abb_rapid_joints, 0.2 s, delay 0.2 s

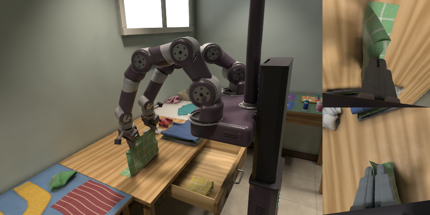R joints -35 50 32 66 -41 47 -20, 478 -26 964, 19 -45 -87, -98 -2 -20, 6. L joints 10 26 61 69 58 26 -156, 468 179 955, 20 -34 -92, 98 0 21, 2. Torso joints 861. Base. Camera -233 898 1485, 54 -78 -32, -83 -55 -7
T_ROB_R: MoveAbsJ [-35.1,50.2,32.4,65.5,-41.3,46.6,-20.3], vmax, fine, tool0;
T_ROB_R: g_MoveTo 5.7;
T_ROB_L: MoveAbsJ [10.2,26.4,61.5,69.4,58.3,25.7,-156.0], vmax, fine, tool0;
T_ROB_L: g_MoveTo 1.9;
Set_torso [860.6];
Set_base [0.0,0.0,0.0];

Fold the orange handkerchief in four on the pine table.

T_ROB_R: g_MoveTo 0.8;
T_ROB_L: MoveAbsJ [10.3,26.4,61.5,69.3,58.4,25.7,-156.1], vmax, fine, tool0;
T_ROB_L: g_MoveTo 0.0;
Set_base [0.0,0.1,0.0];
